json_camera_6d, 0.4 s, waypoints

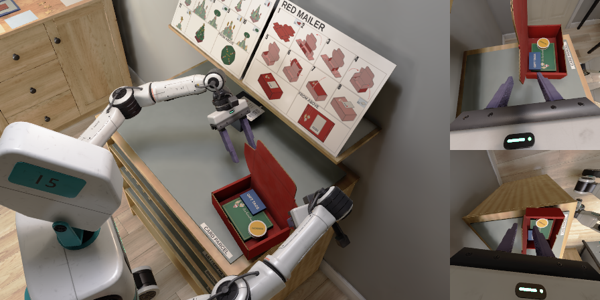R 210 196 1135, -13 30 95, -94 27 -21, 42. L 63 10 1321, 36 87 34, -79 48 -39, 66. Base. Camera 1190, -1 -63 -78
{"right": {"position": [0.210, 0.196, 1.135], "rotation": [0.318, 0.915, -0.248, -0.940, 0.269, -0.211], "gripper": 0.042}, "left": {"position": [0.063, 0.010, 1.321], "rotation": [0.503, 0.127, -0.855, -0.786, 0.479, -0.392], "gripper": 0.066}, "base": [0.000, 0.000, 0.000]}

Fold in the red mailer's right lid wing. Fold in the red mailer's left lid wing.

{"right": {"position": [0.210, 0.195, 1.136], "rotation": [0.317, 0.914, -0.253, -0.940, 0.266, -0.215], "gripper": 0.002}, "left": {"position": [0.064, 0.011, 1.321], "rotation": [0.505, 0.136, -0.852, -0.787, 0.478, -0.390], "gripper": 0.026}, "base": [0.000, 0.000, 0.000]}
